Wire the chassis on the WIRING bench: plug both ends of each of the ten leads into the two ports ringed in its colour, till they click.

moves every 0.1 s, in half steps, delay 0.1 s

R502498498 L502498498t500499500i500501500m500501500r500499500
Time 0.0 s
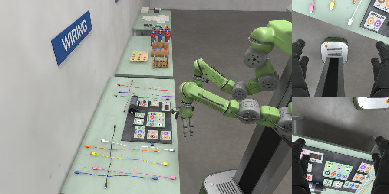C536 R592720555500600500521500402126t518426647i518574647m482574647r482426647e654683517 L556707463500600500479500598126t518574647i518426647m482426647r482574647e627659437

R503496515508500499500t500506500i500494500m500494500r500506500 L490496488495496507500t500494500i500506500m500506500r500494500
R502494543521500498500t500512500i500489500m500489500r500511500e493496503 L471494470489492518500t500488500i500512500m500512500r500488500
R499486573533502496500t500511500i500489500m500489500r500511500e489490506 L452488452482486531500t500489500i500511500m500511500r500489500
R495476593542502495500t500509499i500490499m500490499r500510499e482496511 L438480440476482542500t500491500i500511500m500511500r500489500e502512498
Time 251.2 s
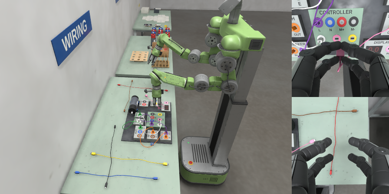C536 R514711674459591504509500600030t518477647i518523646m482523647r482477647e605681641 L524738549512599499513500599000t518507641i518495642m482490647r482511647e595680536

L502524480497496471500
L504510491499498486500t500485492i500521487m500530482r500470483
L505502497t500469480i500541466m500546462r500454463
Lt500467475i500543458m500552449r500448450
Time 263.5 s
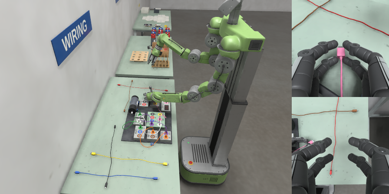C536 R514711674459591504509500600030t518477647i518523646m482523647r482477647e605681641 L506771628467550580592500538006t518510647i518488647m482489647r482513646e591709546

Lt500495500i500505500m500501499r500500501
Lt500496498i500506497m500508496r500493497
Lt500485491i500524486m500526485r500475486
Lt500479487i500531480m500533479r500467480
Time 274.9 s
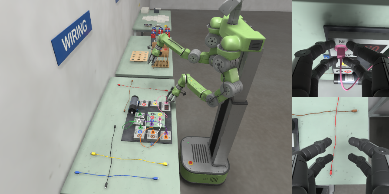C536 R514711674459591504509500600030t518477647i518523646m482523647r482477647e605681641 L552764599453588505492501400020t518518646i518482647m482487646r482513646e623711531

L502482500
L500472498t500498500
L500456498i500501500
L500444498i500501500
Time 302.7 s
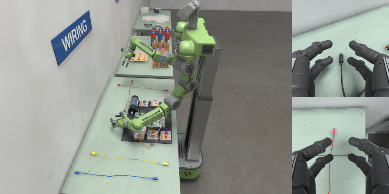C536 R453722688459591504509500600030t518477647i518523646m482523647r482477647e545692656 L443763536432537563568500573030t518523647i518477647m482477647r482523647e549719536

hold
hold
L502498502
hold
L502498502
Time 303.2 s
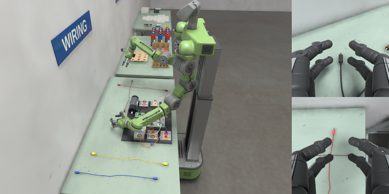C536 R453722688459591504509500600030t518477647i518523646m482523647r482477647e545692656 L443763537432537563568500573030t518523647i518477647m482477647r482523647e550719536

hold
hold
hold
L497516506t500495500i500506500m500505500r500495500
L494534511500498500500
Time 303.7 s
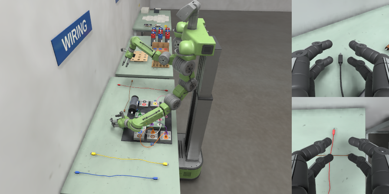C536 R453722688459591504509500600030t518477647i518523646m482523647r482477647e545692656 L443763537432537563568500573030t518523647i518477647m482478647r482523647e550719536

L494538509t500495500i500506500m500505500r500495500
L499532506t500496499i500506498m500506498r500494498
L500522502t500487495i500519492m500519493r500481493
L502516500t500497499i500505499m500504499r500496499
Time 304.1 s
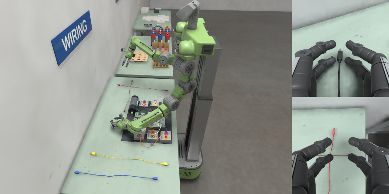C536 R453722688459591504509500600030t518477647i518523646m482523647r482477647e545692656 L442771539432538563567500574015t518516646i518485646m482485646r482515646e548721535

Lt500492497i500510496m500510496r500490496
Lt500506503i500490504m500491504r500508504
Lm500490504r500510504
Lm500489504r500511504
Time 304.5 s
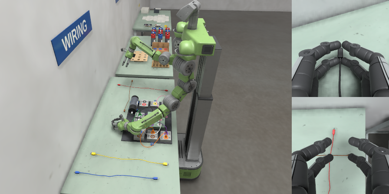C536 R454722688459591504509500600030t518477647i518523646m482523647r482477647e545692656 L442772539431537562567500574005t518512645i518491644m482489645r482511645e548721535

Lm500491502r500509502
hold
hold
L504502501m500497501r500503501
L504500501t500497500i500503500m500501501r500499501
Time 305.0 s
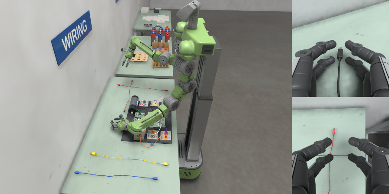C536 R454722688459591504509500600030t518477647i518523646m482523647r482477647e545692656 L442771539431537562567500574016t518516647i518484646m482481647r482519647e547721535

L502500500t500494500i500505500m500506500r500494500
Lm500507499r500493499
Lt500494500i500505500m500508499r500492499
Lt500495500i500505500m500507499r500493499
Lt500495500i500505500m500507499r500494500
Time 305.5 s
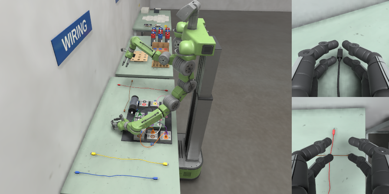C536 R453722688459591504509500600030t518477647i518523646m482523647r482477647e545692656 L442771539431538562567500574004t518509647i518489647m482486647r482513647e548721535

Li500505500m500506500r500495500
Lm500503500r500497500
Lt500488494i500516492m500516492r500484492
Lt500474484i500535476m500536476r500465476
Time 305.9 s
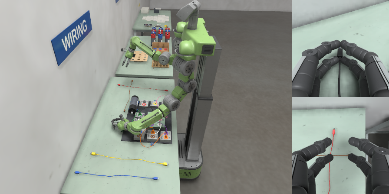C536 R454722688459591504509500600030t518477647i518523646m482523647r482477647e545692656 L442771539431538562567500574000t518506647i518493647m482490648r482508647e548721535

Lt500463472i500548457m500549457r500452457
L502498500t500461468i500550450m500551451r500450451
L502492500
L502482500
L502466500
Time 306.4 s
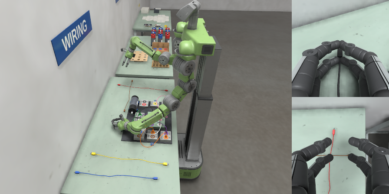C536 R453722688459591504509500600030t518477647i518523646m482523647r482477647e545692656 L442771539432538562567500574000t518503646i518494646m482492647r482507646e548721535

L499456504500502500500t500463469
L492452519494510497500
L485450540490520490500
L480442565483534485500
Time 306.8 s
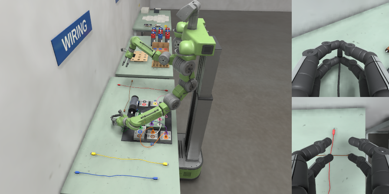C536 R454722688459591504509500600030t518477647i518523646m482523647r482477647e545692656 L441762542435541564571501571000t518502645i518494646m482492647r482507646e548719536

L479434583475544481500
L488436589471546480500
L498442587469548482500
L511452583466548486500
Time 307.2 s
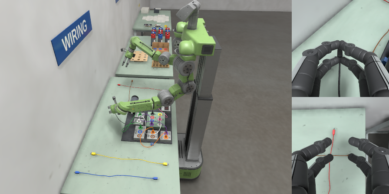C536 R453722688459591504509500600030t518477647i518523646m482523647r482477647e545692656 L438750559463561571589501546000t518502645i518494646m482492647r482507646e537711536

L518460581466550488500
L527468576465548492500
L531470575465548493500
L540476572466548498500
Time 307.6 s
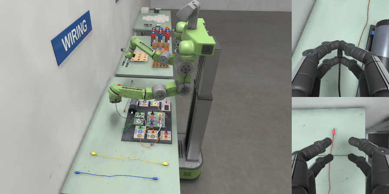C536 R453722688459591504509500600030t518477647i518523646m482523647r482477647e545692656 L443743576492580560599501512000t518502645i518494646m482492647r482507646e526701541

L545480567465548500500
L550486562465548504500
Re498498502 L554488561464548508500e503490549
L561492556466548510500
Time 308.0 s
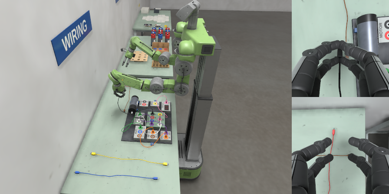C536 R453722688459591504509500600030t518477647i518523646m482523647r482477647e545692655 L453739590508593536597501476000t518502645i518494646m482492647r482507646e522695551

L566496551467548512500
L571498548469548515500
L574500542470548517500
L579502535474548522500
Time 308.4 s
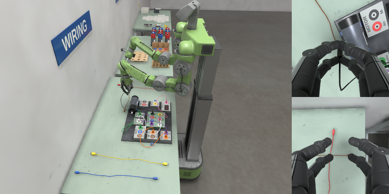C536 R453722688459591503509500600030t518477647i518523646m482523647r482477647e545692655 L467739600506599509582501443000t518502645i518494646m482492647r482507646e529695560

L582506529475548524500
L589510523475546526500
L593512513479546527500
L601514502480548529500
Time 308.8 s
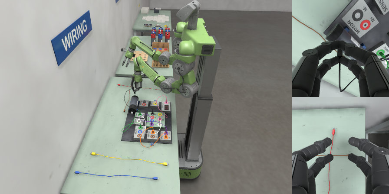C536 R454722689459591503509500600030t518477647i518523646m482523647r482477647e545692656 L484740606486599491557501418000t518502645i518494646m482492647r482507646e544701561

L601514494485546528500
L577512490490534521500
L547508488494518513500
L521504494497508506500
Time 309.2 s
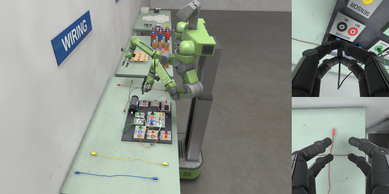C536 R454722688459591503509500600030t518477647i518523646m482523647r482477647e545692656 L502742604465593489531501405000t518502645i518494646m482492647r482507646e560710550

hold
hold
hold
hold
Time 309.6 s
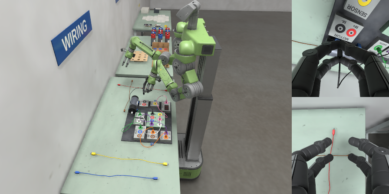C536 R453722688459591503509500600030t518477647i518523646m482523647r482477647e545692656 L503743604464593489529500404000t518502645i518494646m482492647r482507646e562711548

hold
L503500496
L503502496
hold
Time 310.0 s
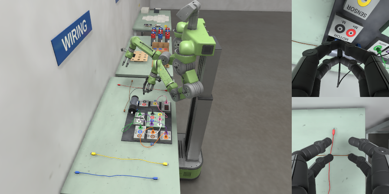C536 R454722688459591503509500600030t518477647i518523646m482523647r482477647e545692656 L503743604464593489529500404000t518502645i518494646m482492647r482507646e562711548

hold
L502498498
hold
hold
L525514507
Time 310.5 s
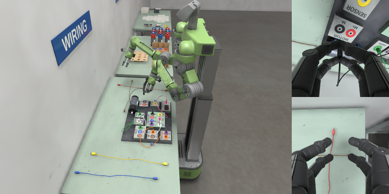C536 R453722688459591503509500600030t518477647i518523646m482523647r482477647e545692656 L503743604464593489529500404000t518502645i518494646m482492647r482507646e562711548

L542530514502500500500
L525544507
L498552498
L487550494
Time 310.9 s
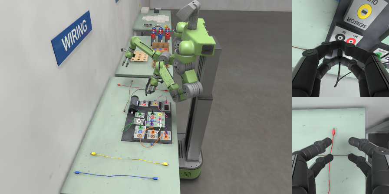C536 R454722688459591503509500600030t518477647i518523646m482523647r482477647e545692656 L508749606464593490529501404000t518502645i518494646m482492647r482507646e563712546

L487542494
L489534494
L493526495
L496518497
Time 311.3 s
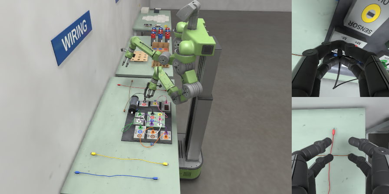C536 R453722688459591503509500600030t518477647i518523646m482523647r482477647e545692656 L505759605464593490530501404000t518502645i518494646m482492647r482507646e564716545

L500512498
L502510498
L503508496
hold
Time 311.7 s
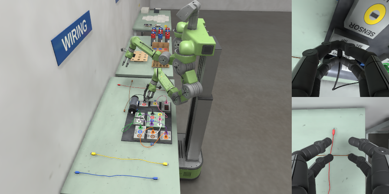C536 R454722688459591503509500600030t518477647i518523646m482523647r482477647e545692656 L505762605464593490530501404000t518502645i518494646m482492647r482507646e564717544

L503506496
hold
L503504496
hold
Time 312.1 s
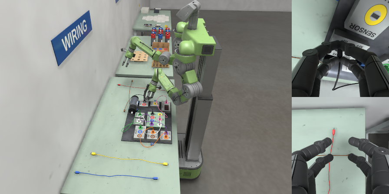C536 R454722688459591503509500600030t518477647i518523646m482523647r482477647e545692656 L505762605463592490529501404000t518502645i518494646m482492647r482507646e564717544

L501508496
L501514496
L501518494
L501518494
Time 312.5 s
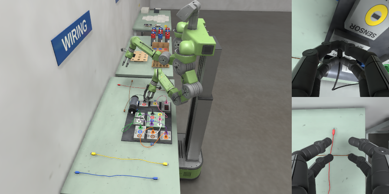C536 R454722688459591503509500600030t518477647i518523646m482523647r482477647e545692656 L504763605463592490529501404000t518502645i518494646m482492646r482507646e564717544

L501518494
L501522492
hold
hold
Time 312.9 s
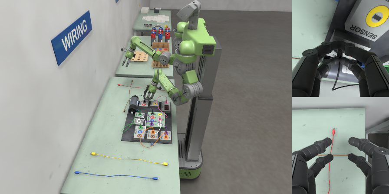C536 R454722688459591503509500600030t518477647i518523646m482523647r482477647e545692656 L504763605462592490529502404000t518502645i518494646m482491646r482507646e564718544

L501512494
L501504494
Lr500450451
L501504496
